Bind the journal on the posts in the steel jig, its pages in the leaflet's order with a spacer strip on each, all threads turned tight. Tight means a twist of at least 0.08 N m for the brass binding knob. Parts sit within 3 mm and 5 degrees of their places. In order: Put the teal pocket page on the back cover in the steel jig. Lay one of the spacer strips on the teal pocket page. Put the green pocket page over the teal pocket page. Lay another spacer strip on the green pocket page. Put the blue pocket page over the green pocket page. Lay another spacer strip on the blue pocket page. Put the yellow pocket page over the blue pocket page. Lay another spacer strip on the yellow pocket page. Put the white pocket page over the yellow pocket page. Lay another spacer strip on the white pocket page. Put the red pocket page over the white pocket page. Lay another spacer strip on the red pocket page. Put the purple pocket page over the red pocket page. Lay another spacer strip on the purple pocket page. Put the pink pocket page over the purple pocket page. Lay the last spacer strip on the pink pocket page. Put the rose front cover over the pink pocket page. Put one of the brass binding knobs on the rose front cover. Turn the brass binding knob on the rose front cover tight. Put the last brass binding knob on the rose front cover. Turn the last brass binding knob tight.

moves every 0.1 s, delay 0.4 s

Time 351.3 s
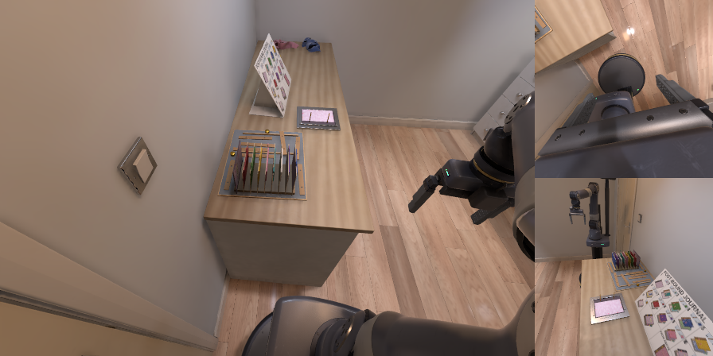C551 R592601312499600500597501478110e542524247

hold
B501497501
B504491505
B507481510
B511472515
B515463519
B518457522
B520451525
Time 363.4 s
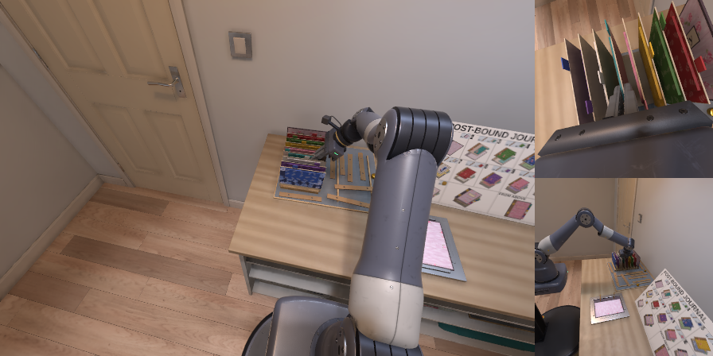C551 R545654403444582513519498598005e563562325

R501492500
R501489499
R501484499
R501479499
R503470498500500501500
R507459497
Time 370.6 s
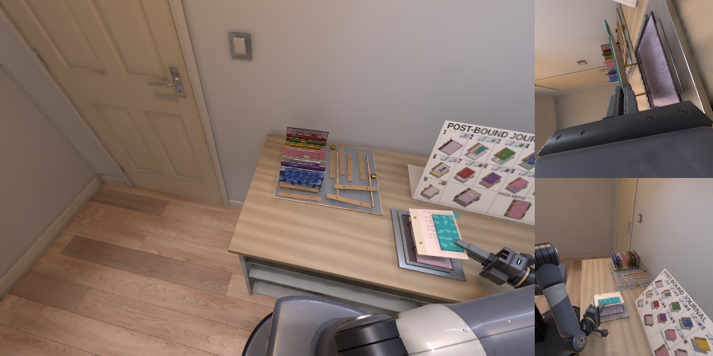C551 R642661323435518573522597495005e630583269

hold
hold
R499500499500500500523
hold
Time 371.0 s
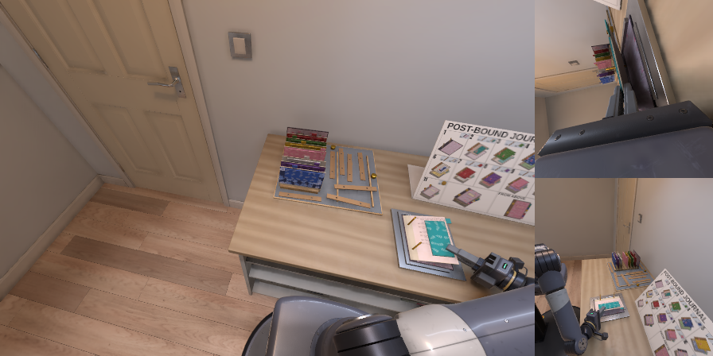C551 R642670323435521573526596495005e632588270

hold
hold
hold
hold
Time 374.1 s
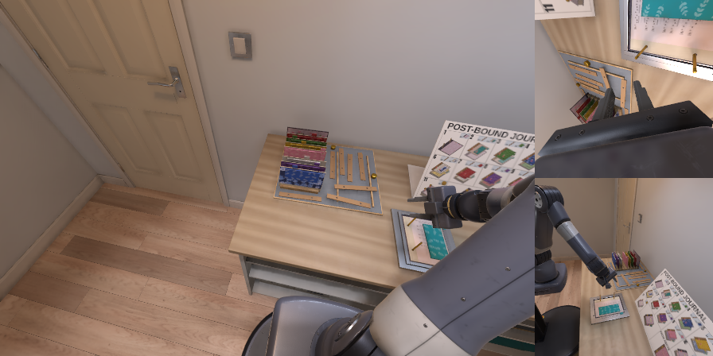C551 R613653350481587546504548412036e581538286

R468509520486510499500
R468517520486510499500
R468525519487509499500
R473530516490507499500
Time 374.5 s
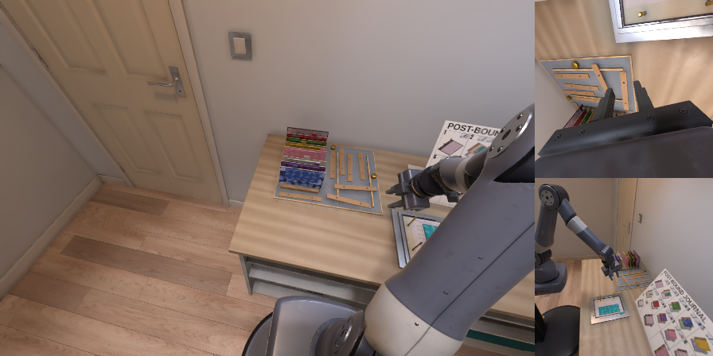C551 R599654359488595527492527404036e573538294

R480531512493505499500
R487524507495503500500
R492516504497502500500
R496507502
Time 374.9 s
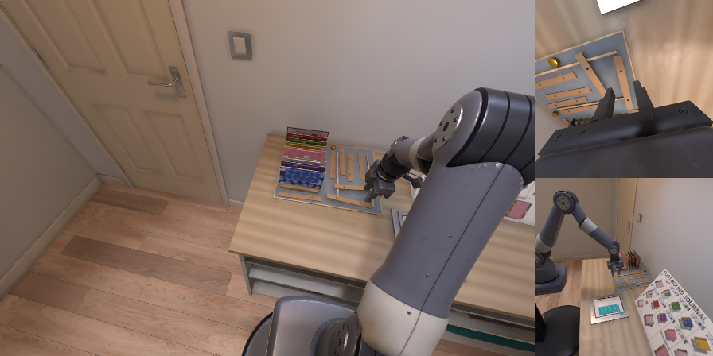C551 R585664367493599508479507402036e568546309

hold
hold
hold
hold
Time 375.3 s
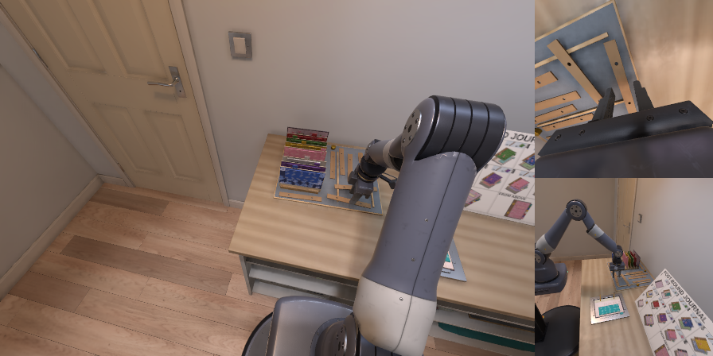C551 R580673370494600501475500403036e566552315

hold
R501499498
R502499498
hold
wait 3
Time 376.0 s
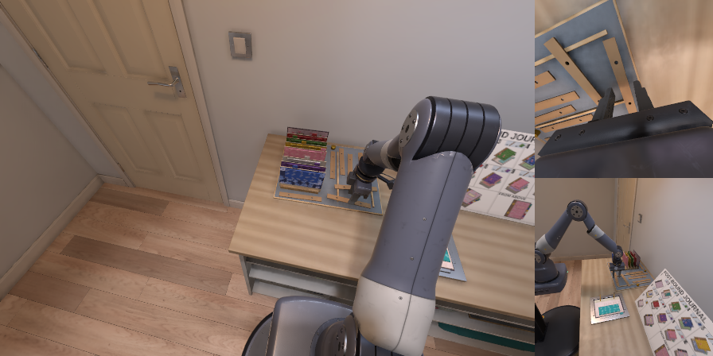C551 R580673370494600502475500403036e567552315

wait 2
R498505500
R497511501
R497511500
R499508499
R500504499
R500502500
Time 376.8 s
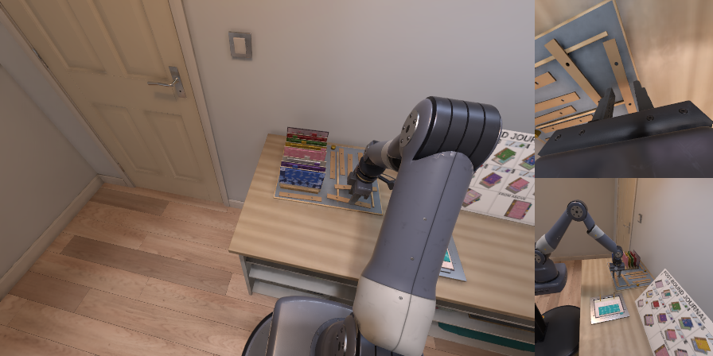C551 R579675371494600502475500403036e567553317

hold
hold
R500499499500501500464
hold
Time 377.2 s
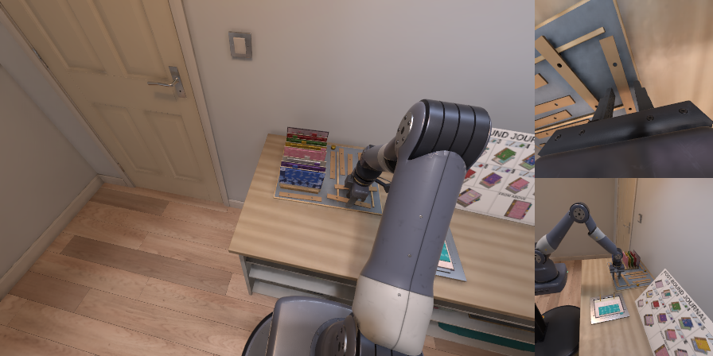C551 R579678371494600502475500403036e567555318

hold
hold
hold
hold
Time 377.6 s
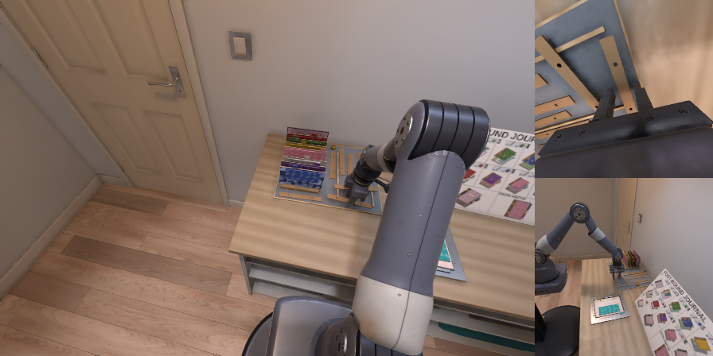C551 R579678371494600502474500404026e567555318

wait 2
R500486499
R501473498500499500500
R505469494501494500500
R509474490500488500500
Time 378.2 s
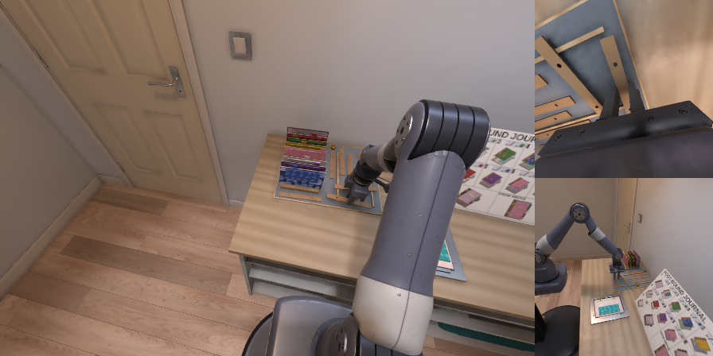C551 R579678371494600502474500404019e567555318

R511481487500485500500
R512490486500483499500
R513494485500482499500
R513495486500483499500
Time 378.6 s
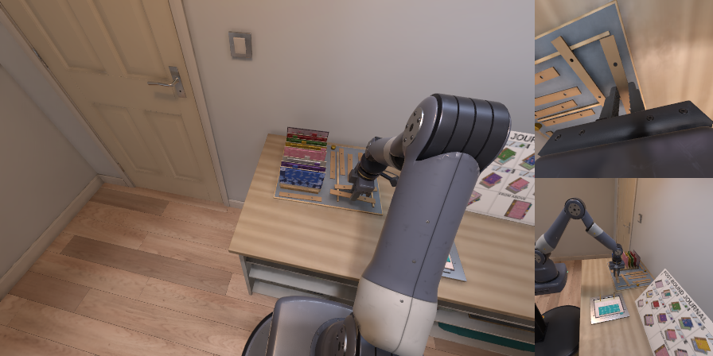C551 R581667369494600502483501401019e566548311

R514495486500482499500
R514495486500482499500
R513495486500483499500
R513495486500483499500
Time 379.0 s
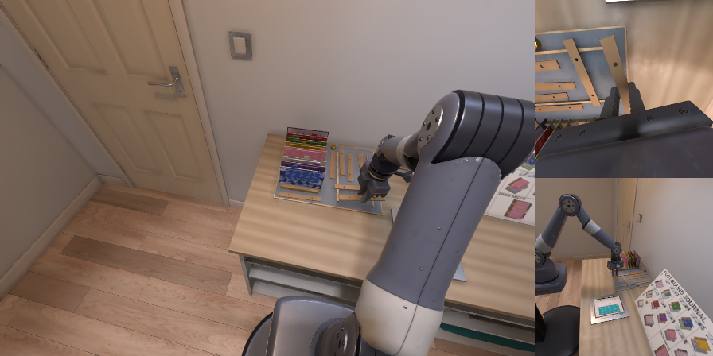C551 R586663363495600501509501400019e568545307

R513495486500482499500
R513495485500482499500
R513495485501482499500
R513496486501482500500
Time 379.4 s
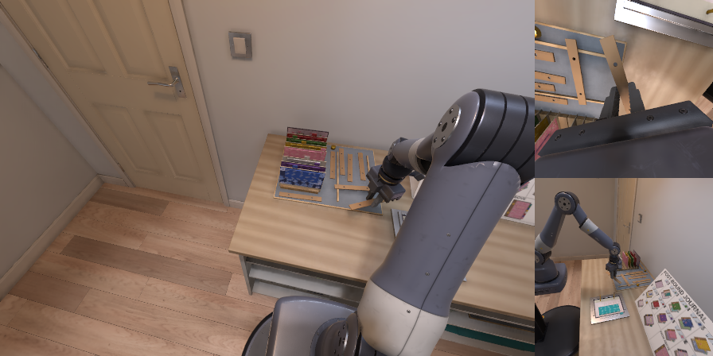C551 R592662358496600500532501405019e570543304

R513496486500483500500
R513495486500483499500
R513495486500482499500
R514495486500482499500
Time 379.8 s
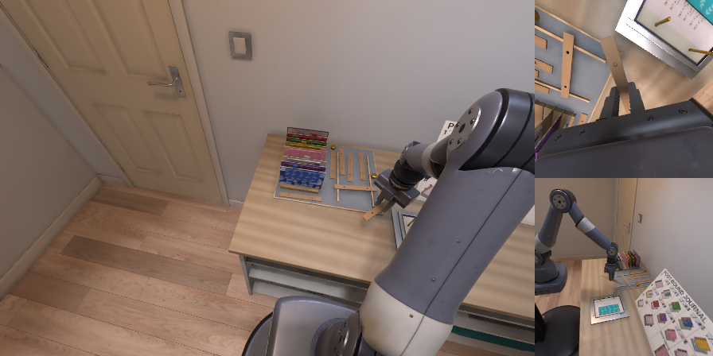C551 R598660351497600500560502420019e572541299

R514495485500482499500
R514496485500483499500
R514497485500483499500
R515498484500482499500
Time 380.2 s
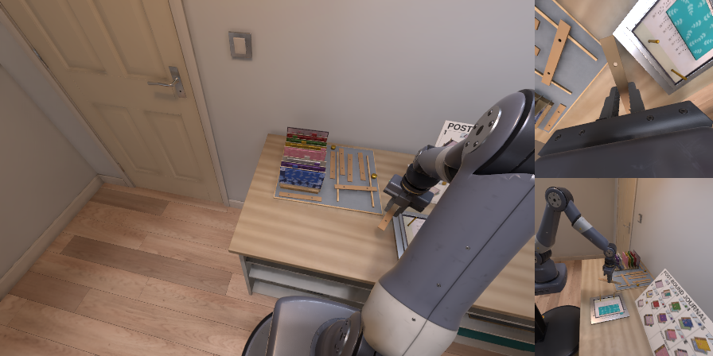C551 R603658346497600500577502437019e573539296

R516502483500484499500
R517505482500487499500
R515507484500491499500
R511507488500494500500
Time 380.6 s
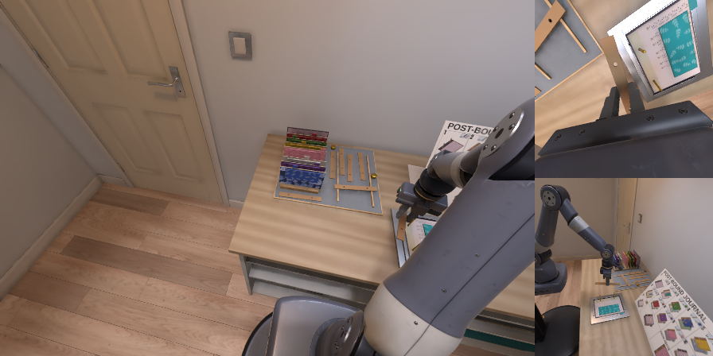C551 R609656340499600500591501459019e575538292

R505504494500497500500
R502501498
hold
hold
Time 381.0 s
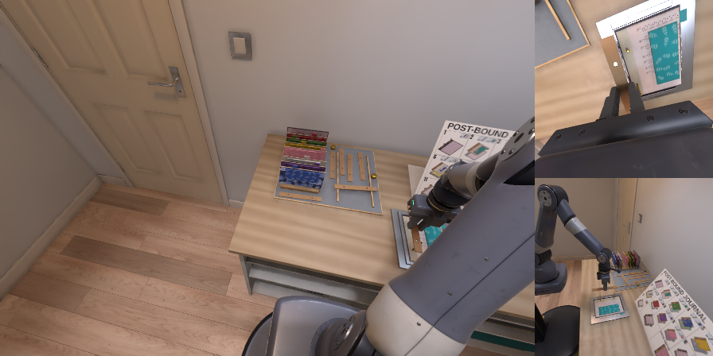C551 R617659333500600500597500477019e579538290

hold
hold
R499500500
hold
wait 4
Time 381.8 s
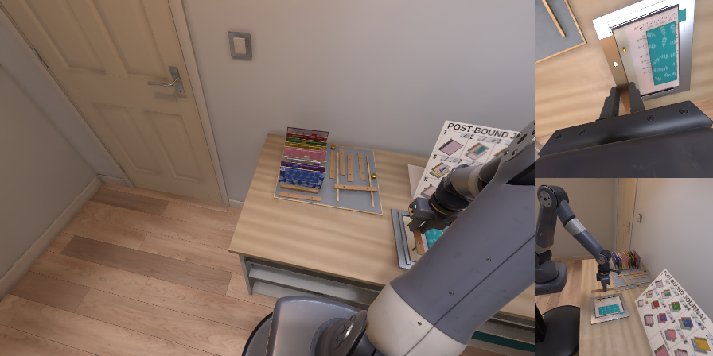C551 R617660332500600500598500478019e579538290

hold
R510501503
R519503507
R515505505
R505505501
R500504500
R499504499
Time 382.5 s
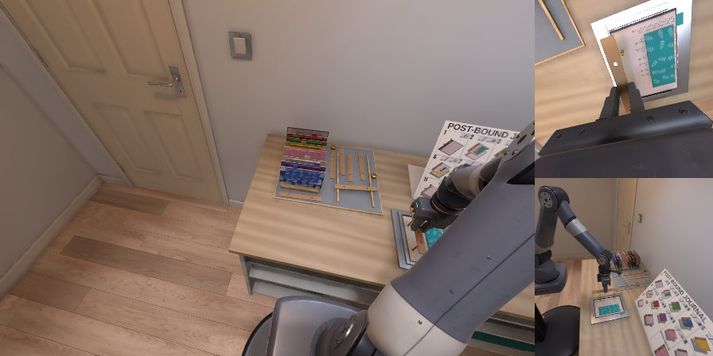C551 R620660333500600500598500478019e581539290

R500504499
R500504499
R500504500
R500504500
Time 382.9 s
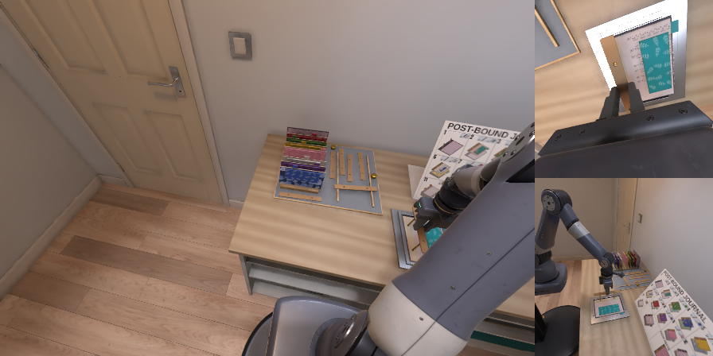C551 R622663334500600500598500478019e584542292

hold
hold
hold
R500509499
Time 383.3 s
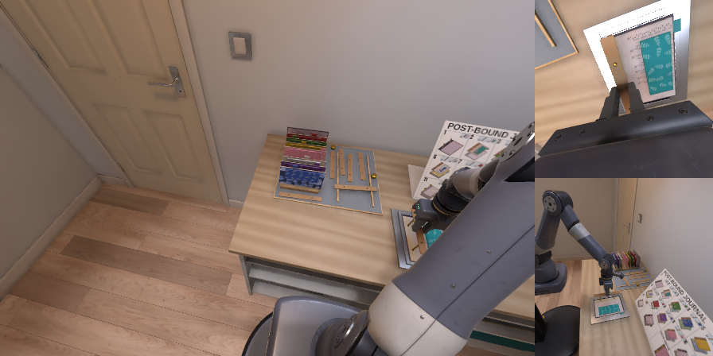C551 R622665334500600500598500478019e584543293

R500518499
R499522499
R500521500
R500516500
R500510500
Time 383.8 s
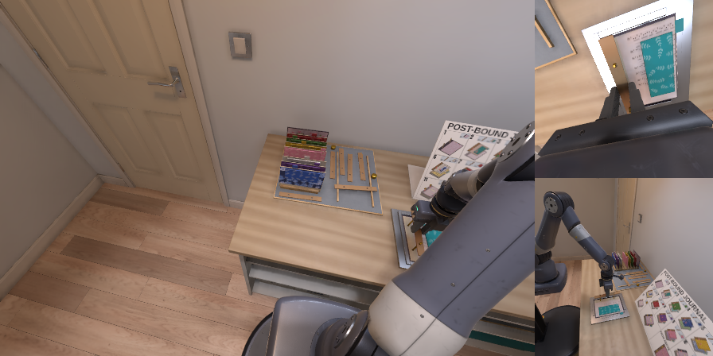C551 R623669334500600500598500478019e586544295

R500504499
R499502499
hold
hold
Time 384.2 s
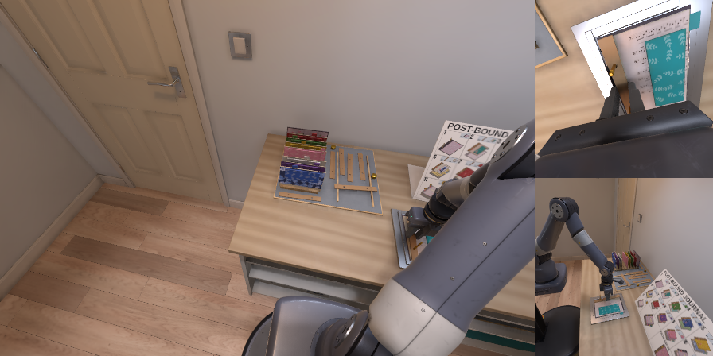C551 R622676334500600500598500478019e589548298

R500500499501500500510
R500500499501500500508
hold
hold
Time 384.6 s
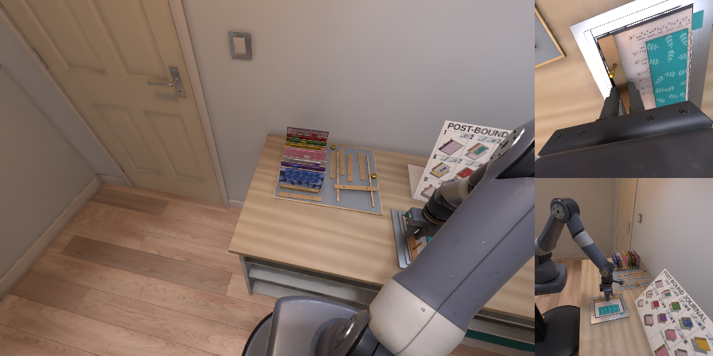C551 R622676334500600499598500478019e589549299

hold
hold
R500478500
R499457500
R494452503
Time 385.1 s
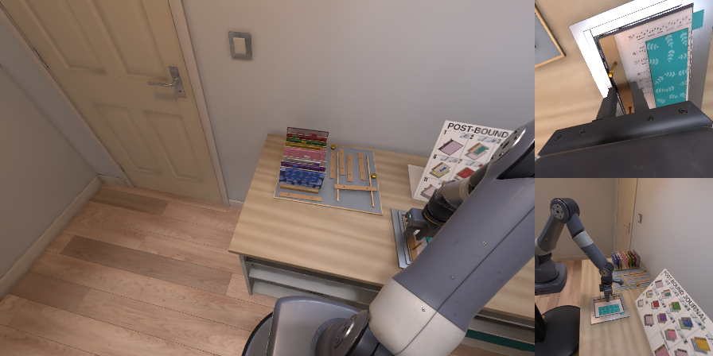C551 R622676334500600500598500478027e589549298

R487458509501500500500
R475477518503499500500
R465497526505499499500
R460506531505499499500
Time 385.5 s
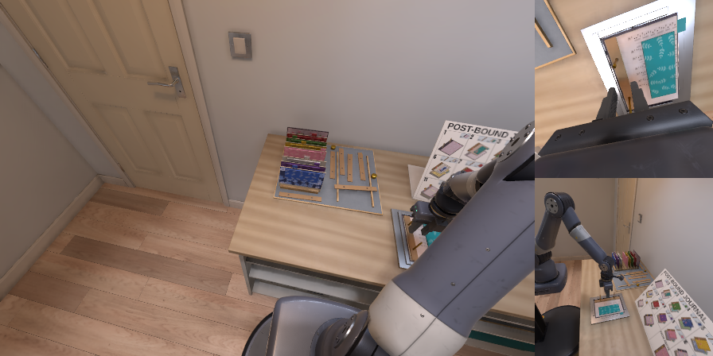C551 R622665335500600500598500478027e585544294

R460507530505499499500
R460507530506500499500
R459506530506500500500
R460506530505499500500
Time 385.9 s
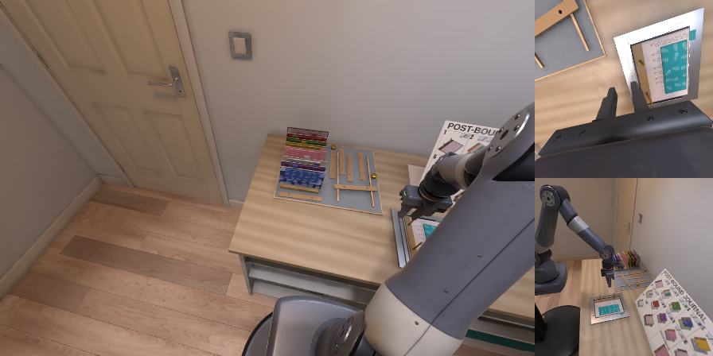C551 R610657344501600506598500479027e576538292

R461507530506499499500
R461510530506499499500
R462514528505500500500
R469519524504500500500
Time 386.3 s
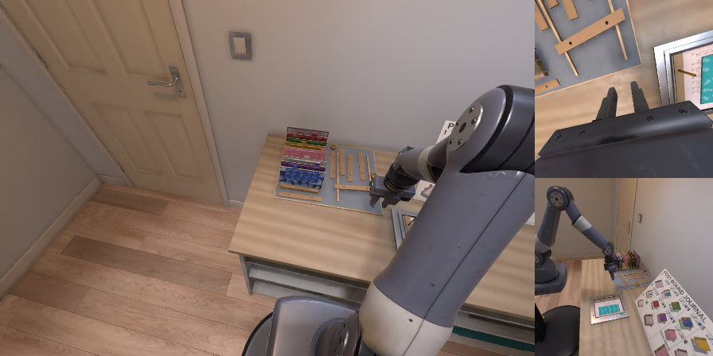C551 R590661359503599514598500480027e567539299

R476523518503499500500
R484520512502499500500
R491513506
R496507502501500500500
